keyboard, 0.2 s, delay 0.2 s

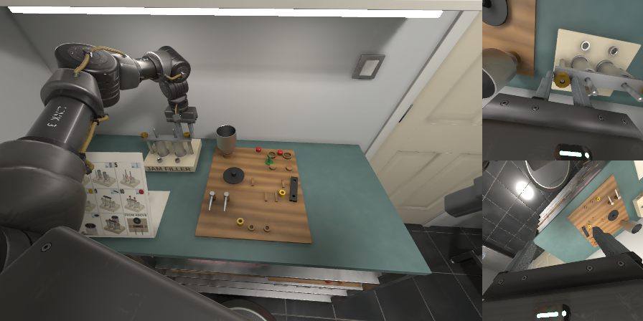R 249 156 55, -11 98 16, -83 -18 53, 110. L -230 486 618, -1 100 0, -100 -1 8, 35. Base. Head 21 46. Camera 644, 0 72 69, 100 0 0

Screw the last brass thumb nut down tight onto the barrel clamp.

L> r1 q2
